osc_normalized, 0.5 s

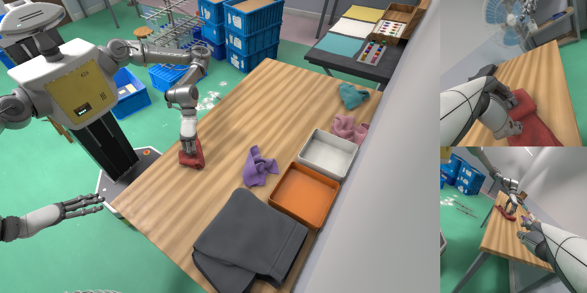R 509 -350 920, 7 20 -98, 32 92 21, 39, tips 30 105 101, 29 155 104, 5 166 110, -18 153 110. L 564 127 837, 5 -7 -100, -59 80 -8, 34, tips 14 -26 134, 25 -76 135, 7 -76 135, -12 -76 132. Base. Camera 1083 -253 1601, -42 47 -78, 80 60 -7

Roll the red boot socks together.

[0.000, 0.000, 0.000, 0.000, 0.000, 0.000, 0.24, 0.000, 0.000, 0.000, 0.000, 0.000, 0.000, 0.000, 0.000, 0.000, 0.000, 0.000, 0.000, 0.000, -0.001, 0.065, 0.005, 0.002, 0.000, 0.15, -0.003, 0.019, 0.000, 0.000, -0.026, 0.000, 0.000, -0.027, 0.000, 0.000, -0.021, 0.000, 0.000, 0.000, 0.000]
